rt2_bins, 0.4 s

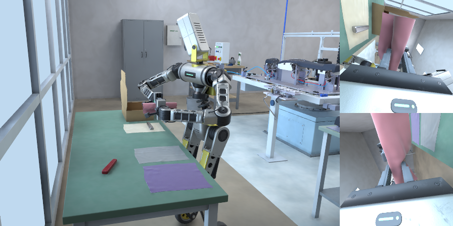R 338 47 194, 27 96 0, 0 0 -100, 28. L 374 50 194, -27 -96 0, 0 0 100, 29. Base. Camera 1180 1539 580, -50 -83 -25, -86 51 2

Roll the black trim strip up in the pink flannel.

0 128 128 128 128 128 128 206 128 128 128 128 128 128 148 128 128 128
